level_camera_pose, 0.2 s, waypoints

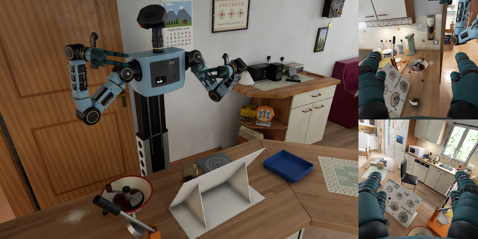R -264 209 955, 87 7 -49, -46 -24 -86, 112, tips 19 -66 131, 19 66 131, -19 66 131, -19 -66 131. L 146 358 1158, -76 6 -65, -64 10 76, 112, tips 19 66 131, 19 -66 131, -19 -66 131, -19 66 131. Base. Camera 1765, -2 45 89, 100 4 0
R434552489587507451454476414112t500500500i500500500m500500500r500500500 L537590540424506435436510576112t500500500i500500500m500500500r500500500 B500500500

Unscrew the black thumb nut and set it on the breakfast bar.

R432553487587507452454476414112 L535589538424507435436510576112 B497463477
